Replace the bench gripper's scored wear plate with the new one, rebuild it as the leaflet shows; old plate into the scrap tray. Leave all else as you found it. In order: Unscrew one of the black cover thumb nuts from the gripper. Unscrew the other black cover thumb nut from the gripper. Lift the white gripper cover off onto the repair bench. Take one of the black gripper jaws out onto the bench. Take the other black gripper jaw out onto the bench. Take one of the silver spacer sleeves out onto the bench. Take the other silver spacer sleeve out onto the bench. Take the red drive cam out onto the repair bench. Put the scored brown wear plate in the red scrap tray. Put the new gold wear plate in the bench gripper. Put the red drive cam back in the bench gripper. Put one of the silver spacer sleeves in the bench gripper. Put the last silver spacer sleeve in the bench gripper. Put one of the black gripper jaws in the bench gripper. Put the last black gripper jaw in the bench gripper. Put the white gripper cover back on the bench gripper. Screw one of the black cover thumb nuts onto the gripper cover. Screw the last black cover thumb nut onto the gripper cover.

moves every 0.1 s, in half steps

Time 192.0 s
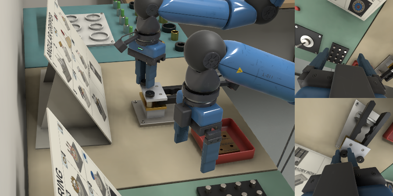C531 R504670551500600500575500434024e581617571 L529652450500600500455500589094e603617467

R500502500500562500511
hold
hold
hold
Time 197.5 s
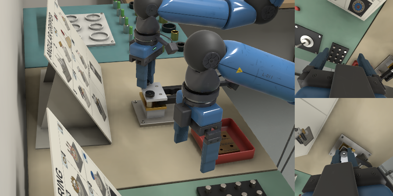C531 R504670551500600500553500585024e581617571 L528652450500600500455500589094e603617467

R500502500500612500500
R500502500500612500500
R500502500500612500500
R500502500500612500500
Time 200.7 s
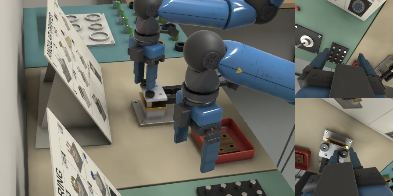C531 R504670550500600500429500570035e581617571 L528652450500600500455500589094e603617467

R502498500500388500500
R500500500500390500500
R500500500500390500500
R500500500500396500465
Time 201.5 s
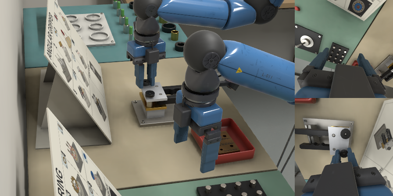C531 R504670551501600500411501455024e581617571 L528652450500600500455500589094e603617467

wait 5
R500496500
hold
hold
R500496500500548500500
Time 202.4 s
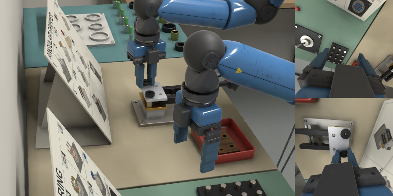C531 R504670551500600500411500455024e581617571 L528652450500600500455500589094e603617467

R500496500500594500500
R500496500500608500500
R500496500500610500500
R500496500500612500500
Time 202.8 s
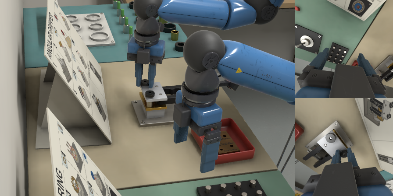C531 R504670551500600500405500531024e581617571 L528652450500600500455500589094e603617467

R500496500500612500500
R500496500500610500500
R500496500500612500500
R500496500502612500500
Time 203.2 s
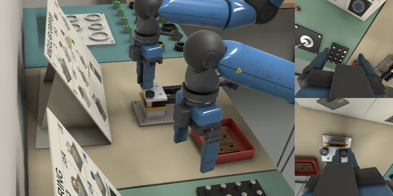C531 R504670551500600500451500587024e581617571 L528652450500600500455500589094e603617467

R500496500502610500500
R500496500500610500500
R500496500500612500500
R500496500500612500500
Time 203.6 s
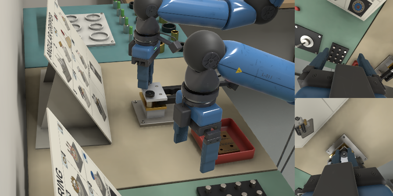C531 R504670551500600500534500594024e581617571 L528652450500600500455500589094e603617467

R500496500500610500500
R500496500500610500500
R500496500500612500500
R500496500500612500500
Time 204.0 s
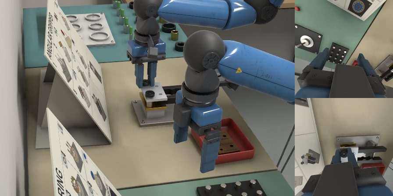C531 R504671551500600500597500525024e581617571 L528652450500600500455500589094e603617467

R500496500502610500500
R500496500502610500500
R500496500500612500500
R500496500500612500500
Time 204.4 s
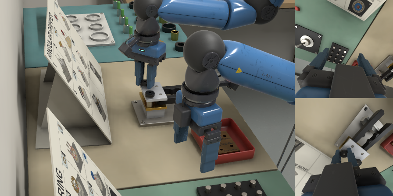C531 R504671551500600500582500443024e581617571 L528652450500600500455500589094e603617467

R500496500500602500515
R500496500500564500511
R500496500500522500500
hold
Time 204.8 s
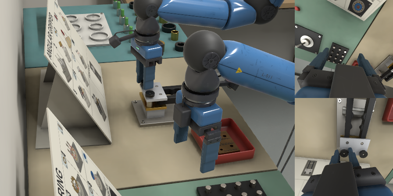C531 R504670551500600500545500411036e581617571 L528652450500600500455500589094e603617467

R502500500500492500500
R502502500500452500500
R502502500500410500500
R500500500500392500500
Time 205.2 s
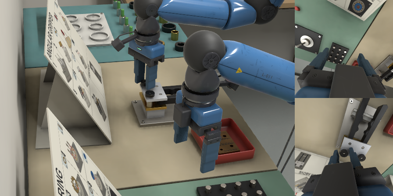C531 R504670551500600500574500433035e581617571 L528652450500600500455500589094e603617467

R500498500500390500500
R500500500500388500500
R502500500500388500500
R502500500500390500500
